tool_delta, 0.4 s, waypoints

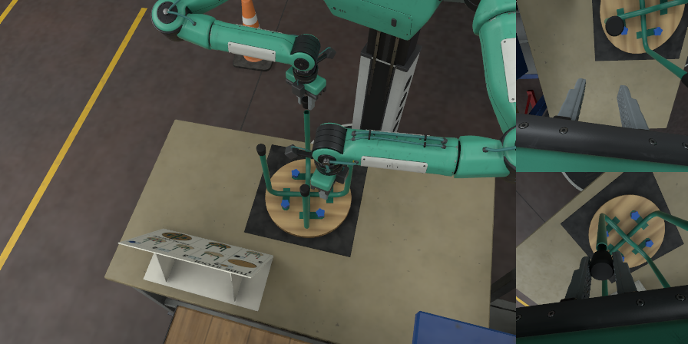R 23 1043 810, 0 100 0, 75 0 -66, 27. L 63 1001 501, 0 100 1, 47 -1 88, 42. Base. Camera 1431, -10 87 48, 99 12 0

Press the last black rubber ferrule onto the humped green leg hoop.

R501499517500500500490 L500500500 B500500500
